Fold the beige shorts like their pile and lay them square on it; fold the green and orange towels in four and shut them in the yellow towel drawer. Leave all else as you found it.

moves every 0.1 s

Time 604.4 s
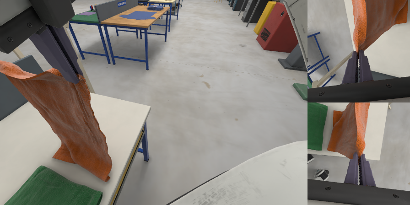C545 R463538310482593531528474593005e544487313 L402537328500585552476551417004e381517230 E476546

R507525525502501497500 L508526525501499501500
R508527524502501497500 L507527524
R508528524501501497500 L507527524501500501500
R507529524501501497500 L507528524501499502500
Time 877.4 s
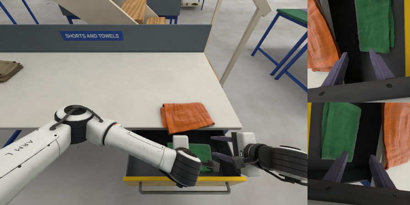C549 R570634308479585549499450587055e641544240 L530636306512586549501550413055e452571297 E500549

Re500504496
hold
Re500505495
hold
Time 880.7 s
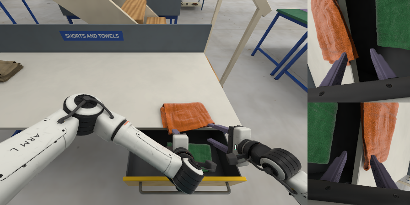C549 R569632323475569568499429571060e616588209 L528635317504572569500569428060e460563299 E500549

R497500504500500500513
R494501507500500500531
R494502509
R494503510500500500540
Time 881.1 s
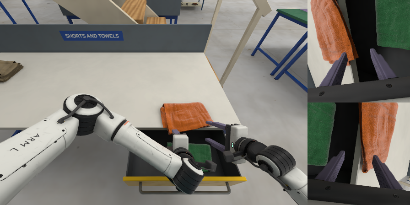C549 R567633326475569568499429571083e615590211 L528635317504572569500569428060e460563299 E500549

R494503512500500500527
R494504513
R496505516
R498505518
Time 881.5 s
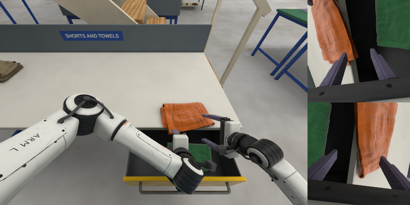C549 R565634332475569568499429571110e612594218 L528635317504572569500569428060e460563299 E500549

R500506518
R502507517
R501509514
R500511509
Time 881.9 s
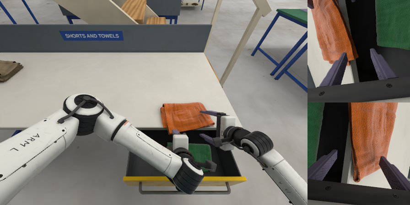C549 R565638339475569568499429571110e611596224 L528635317504572569500569428060e460563299 E500549

R501512505
R501511503
R500511501
R500510500
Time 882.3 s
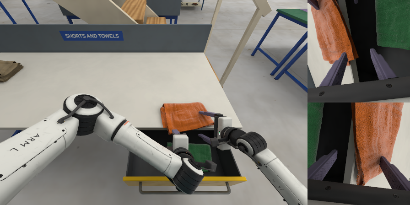C549 R565643341475569568499429571110e610597225 L528635317504572569500569428060e460563299 E500549

R500506500
hold
hold
R500502494
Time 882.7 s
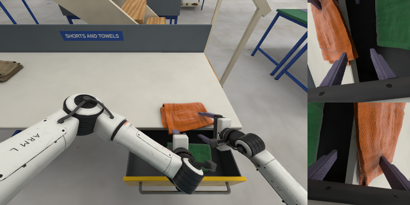C549 R565644341475568569499429570111e609597224 L528635317504572569500569428060e460563299 E500549

R500502488
R500502484
R500502483
R500502485
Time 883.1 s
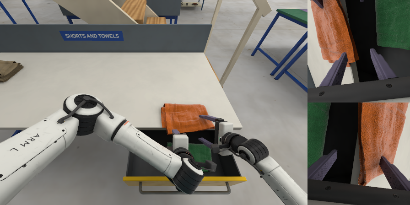C549 R565644335475568569499429570111e610596219 L528635317504572569500569428060e460563299 E500549

R500502488
R501498492
R501495495
R500492498
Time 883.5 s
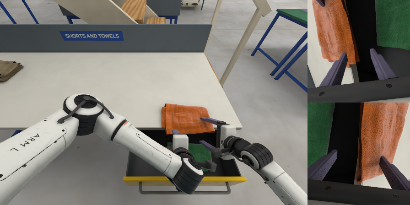C549 R565643332475568569499429570110e611595216 L528635317504572569500569428060e460563299 E500549

R500490500
R500493500
R500497500
hold
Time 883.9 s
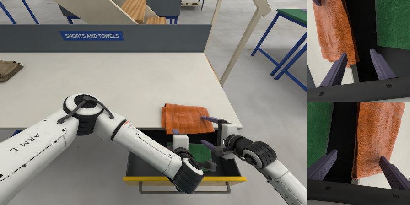C549 R565640332475569568499429571110e612594217 L528635317504572569500569428060e460563299 E500549

hold
R501499501 L499501504501500500507
R502499502 L498503508501500500516
R502499503 L497504510
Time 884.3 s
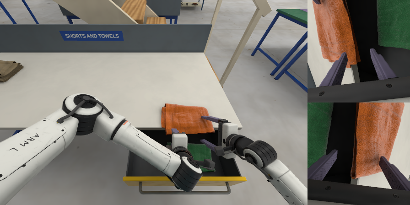C549 R566640332475569568499429571110e612594217 L527636319504572570500570428060e459563299 E500549

R502499503500501500500 L497503510500501499526
R502499503 L497503511
R501498503501500499500 L497504512501500499525
R502498504501500499500 L497504514501500500500
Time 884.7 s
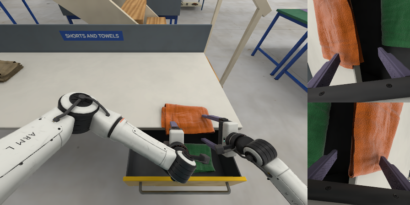C549 R566639334476568569499429570110e612594218 L526637324505571570501570429099e456562300 E500549

R502498505 L497504514500501500511
R502498506 L497503516
R501498507 L498504517
R501498509 L499503520501500499500
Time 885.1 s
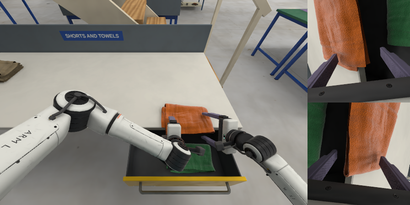C549 R567638337477568569499429570110e612595220 L525639331506571570500570429110e454561301 E500549

R501498510 L499503522
R500498510 L500503521500500500500
R500497508500501500489 L501502517500500500489
R500496505 L501499508
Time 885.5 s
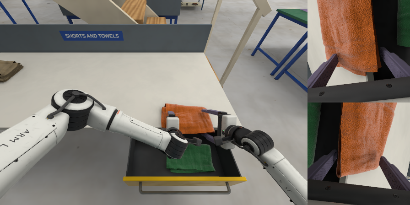C549 R567637340477568569500429570110e612595224 L525640339506570571501571429110e453561301 E500549

R499494500501500500474 L501495501500500500474
R499492497 L500491495
R500489496501500500474 L500488492500500500460
R500485496 L499488492500500500480
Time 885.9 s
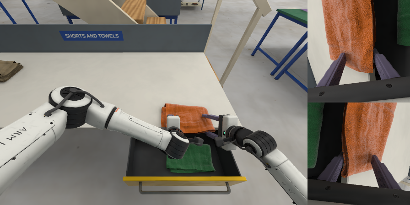C549 R567635338477569569500429571067e612595223 L525636337506571571501571429065e453559302 E500549

R501485500502500499478 L500490493500500500478
R501491498 L500492495
R501487502 L500493497
L500496498
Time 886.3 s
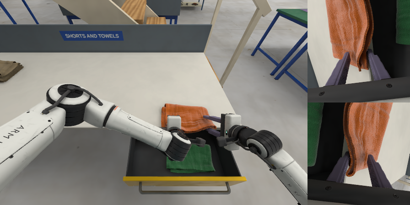C549 R567631337478569569499429570046e614594222 L525632335506570571501571429045e452557302 E500549

L500499499
hold
hold
hold
hold
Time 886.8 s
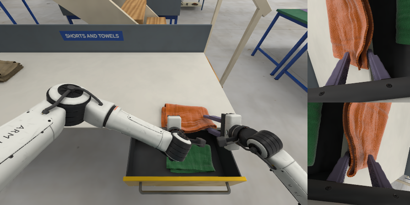C549 R567631337478568570499428570046e614594222 L525632335506571571501571429045e452557302 E500549

hold
R500500499
hold
hold
hold
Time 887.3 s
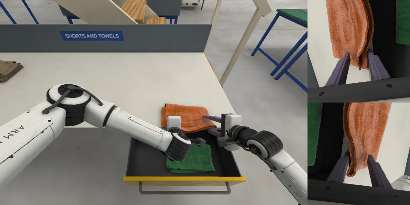C549 R567631337478568570499428570046e614594222 L525632335506571571501571429045e452557302 E500549

hold
hold
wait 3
R500501498500500500484 L500500496500500500485
R500501496500500500467 L500500493500500500467
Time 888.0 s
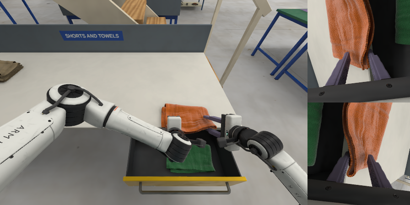C549 R567631336478568569499429570046e614594222 L525632334506571571501571429045e452557302 E500549

R500501495 L500499493
R500501496500500500460 L500499494500500500460
R500502496500500500473 L500500495500500500467
R500502495 L500502496
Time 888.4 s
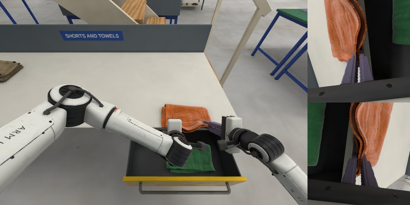C549 R567632334478568569499429570010e614593220 L525632331506570571501571429006e453558302 E500549

R500502494e498501492 L500502496
R500502495 L500501496
R500501496 L500501497
R500501497 L500501497
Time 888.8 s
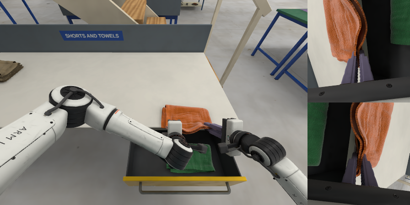C549 R567633332478568569499429570010e613593217 L525633330506571571501571429006e453558302 E500549

hold
hold
R500500500
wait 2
R500499501500500500524
R500498502
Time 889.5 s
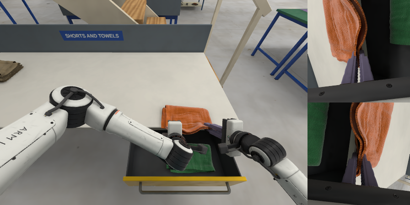C549 R567633332478568569499429570010e613593217 L525633330506571571501571429006e453558302 E500549

R500498502
R500498502
hold
R500500500
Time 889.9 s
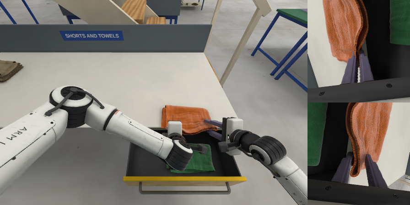C549 R567632333478568569499429570034e613593218 L525633330506571571501571429006e453558302 E500549

R500501498
R500503496
R500503495
R500503495
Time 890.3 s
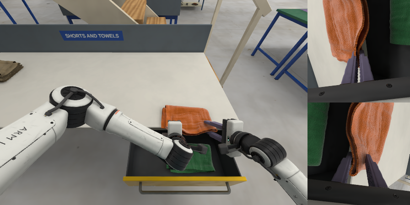C549 R567633331478568569499429570034e613593216 L525633330506571571501571429006e453558302 E500549

R500503496
R500502498
hold
hold
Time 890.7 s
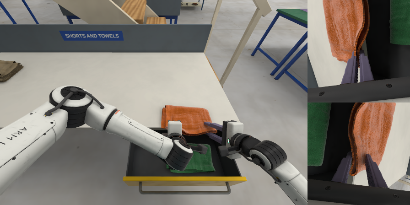C549 R567634330478568569499429570034e613593215 L525633330506571571501571429006e453558302 E500549

R500496499
R500492499
R500490500
R500490501500500500478
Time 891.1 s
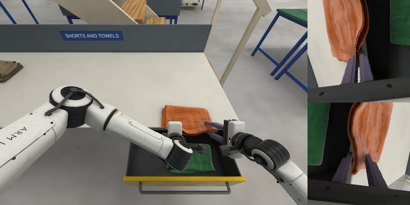C549 R567631330478568569499429570034e614592215 L525633330506571571501571429006e453558302 E500549

R500490502
R500491503
R500495503
hold
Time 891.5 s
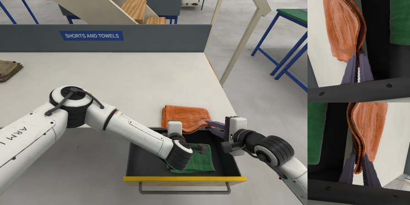C549 R567627331478568570499429570018e615592217 L525633330506571571501571429006e453558302 E500549

hold
R500500500500500500493
R500500500500500500493
R500500499500500500495
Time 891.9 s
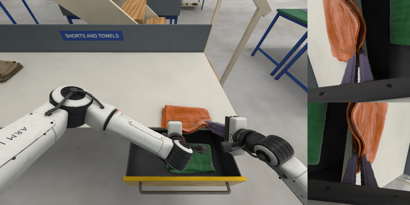C549 R567627331478568569499429570010e615592217 L525633330506571571501571429006e453558302 E500549

R500501497500500500495
R500502496501500500495
R500502497
R500502497
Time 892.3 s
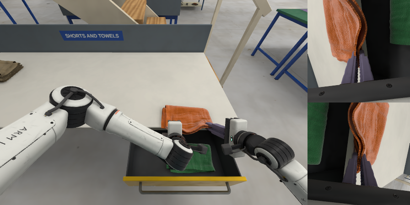C549 R567628330478568570499428570009e615592216 L525633330506571571501571429006e453558302 E500549

hold
hold
hold
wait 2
R500499501500500500521 L500499500
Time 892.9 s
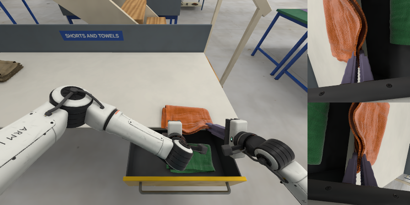C549 R567628329477568570499428570009e615591215 L525633330506571571501571429006e453558302 E500549

L500497500
R500498501 L500495501
R500497501 L500494501
R500494501 L500492501
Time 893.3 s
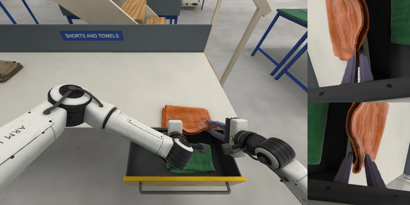C549 R567627330477568570499428570030e615591216 L525630330506571571501571429006e453557302 E500549

R500491501 L500491501
R500490501 L500490502
R500491500 L500490502
R500492499 L500490503
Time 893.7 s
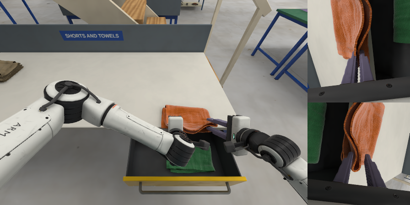C549 R567624330478568570499428570030e616591217 L525627331506571571501571429006e452555303 E500549

R500492499 L500491503
hold
hold
L500500500
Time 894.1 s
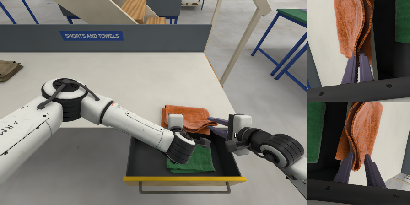C549 R567622330478568570499428570030e617590217 L525624331506571571501571429006e452554303 E500549

hold
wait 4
R500500503
R500501506500500500482
R500501507
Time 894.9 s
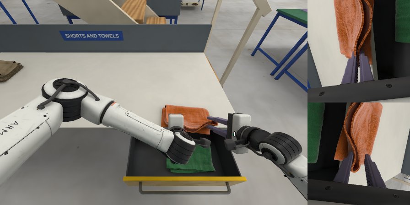C549 R567622331477568570499428570030e616591218 L525624331506571571501571429006e452554303 E500549

R500501507500500500470
R500500505
R500500503
R500502500
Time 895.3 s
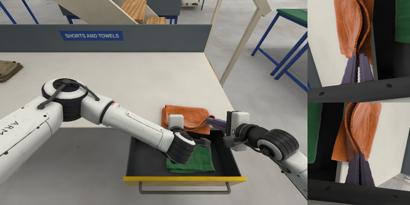C549 R567622333477568570499428570002e616591221 L525624331506571571501571429006e452554303 E500549

R500503498
R500503497
R500502498
hold
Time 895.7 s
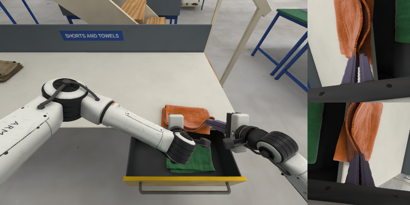C549 R567623332477568570499428570002e616591219 L525624331506571571501571429006e452554303 E500549

hold
hold
R500500499
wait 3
R500502499500500500540
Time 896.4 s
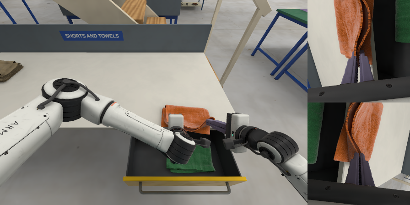C549 R567623332477568570499428570002e616591219 L525624331506571571501571429006e452554303 E500549

R500503498500500500540
R500503498500500500540
R500502501500500500540
R500500505500500500535
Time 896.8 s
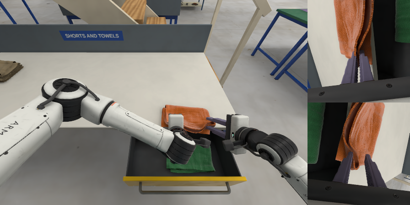C549 R567625332478568570499428570042e616591218 L525624331506571571501571429006e452554303 E500549

R500499508
R500501508
R500503507
R500504505
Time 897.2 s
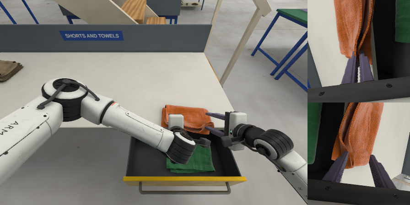C549 R567625335478568570499428570056e615592221 L525624331506571571501571429006e452554303 E500549

R500504503
R500503502
hold
hold
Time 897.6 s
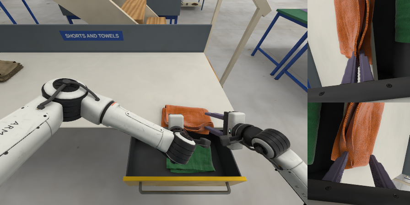C549 R567626336477568570499428570056e615593222 L525624331506571571501571429006e452554303 E500549

hold
R500499497
R500498493 L500501500
R500498489 L500502499
R500498487 L500503499
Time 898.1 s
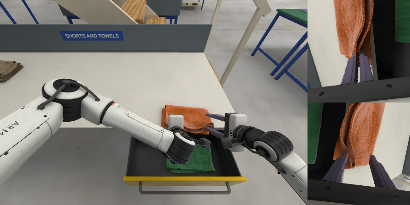C549 R567625333478568570499428570056e616592219 L525625331506571571501571429006e452554303 E500549

R500500486 L500504498
R500501486500500500503 L500505498
R500503486 L500505498
R500505488500500500505 L500504499
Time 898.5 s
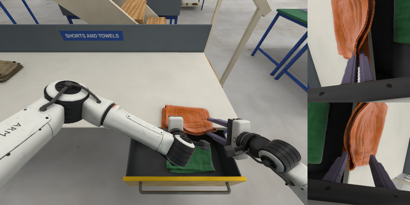C549 R567626328478568570499428570056e616590213 L525627331506570571501571429006e452555303 E500549

R500507491 L500504499
R500506493 L500503499
R500504496
hold
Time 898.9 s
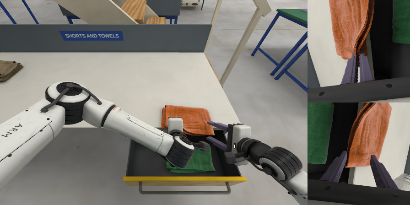C549 R567628324477568570500428570061e616589209 L525628330506571571501571429006e453556303 E500549

hold
hold
L500500500
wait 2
R500504501500500500507
R500509502500500500516
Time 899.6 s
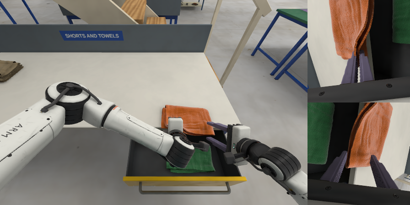C549 R567630324478568570499428570061e615589209 L525628330506571571501571429006e453556303 E500549

R500512503
R500512505500500500525
R500512508
R500512511500500500504
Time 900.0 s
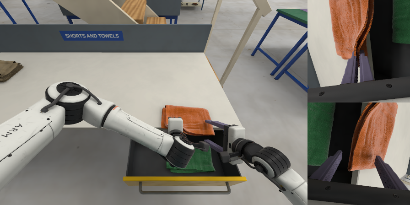C549 R567635327478568570499428570090e614591211 L525628330506571571501571429006e453556303 E500549

R500510515
R500506518500500500494
R500502516
R500499511500500500472
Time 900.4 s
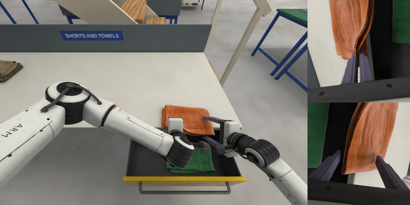C549 R567637334478568570499428570090e613594217 L525628330506571571501571429006e453556302 E500549

R500494503
R500489496500500500460e501498498
R500489494500500500471e502498496
R500492495e502498497
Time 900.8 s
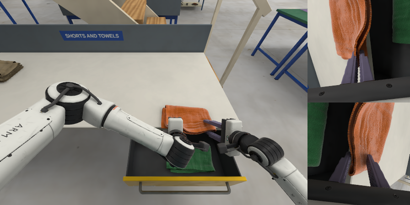C549 R567633332478568570499428570040e613593217 L525628330506571571501571429006e453556303 E500549

Re501498498
R500499499
hold
R500500500
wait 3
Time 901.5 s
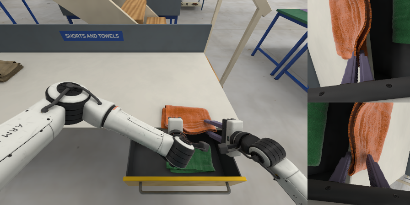C549 R567633332478568570499428570040e613593217 L525628330506571571501571429006e453556302 E500549

R500499501
hold
R500500500
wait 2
R502501498
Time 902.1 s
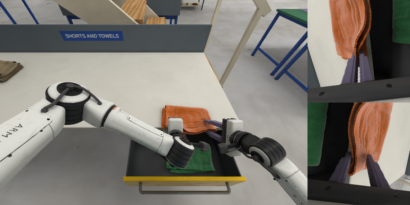C549 R567632332478568570499428570040e613593217 L525628330506571571501571429006e453556302 E500549

R505502497
R507503496
R508503496
R509501497
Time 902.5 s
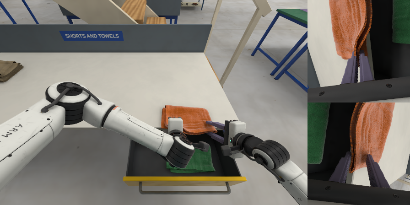C549 R570634331477568570499428570040e615591215 L525628330506571571501571429006e453556302 E500549

R511500498
R511500499
R510499500
R507498500
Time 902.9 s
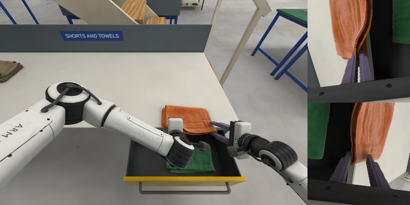C549 R574633330477568570499428570040e618588214 L525628330506571571501571429006e453556302 E500549

R506497501
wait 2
R500500500
hold
R500500500500500500485
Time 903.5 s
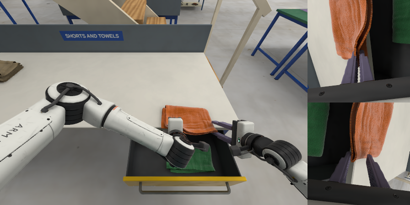C549 R576633330478568570499428570040e620587214 L525628330506571571501571429006e453556302 E500549

R499499501
R498499503500500500469
hold
R500501501500500500494
